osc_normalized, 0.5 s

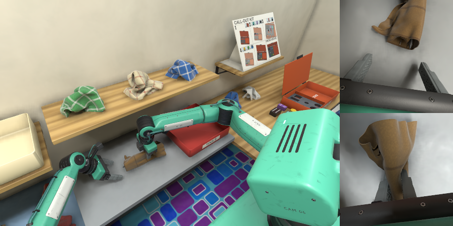R 626 20 876, 12 -1 -99, -99 1 -12, 19. L 645 184 866, 0 -66 -75, -100 -1 1, 90. Base. Camera 65 281 1605, 64 -46 -61, -59 -81 -1

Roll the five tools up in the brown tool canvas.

[-0.061, 0.001, 0.061, 0.003, -0.050, 0.003, 0.78, 0.000, 0.000, 0.000, 0.000, 0.000, 0.000, -0.63, 0.000, 0.000, 0.000]
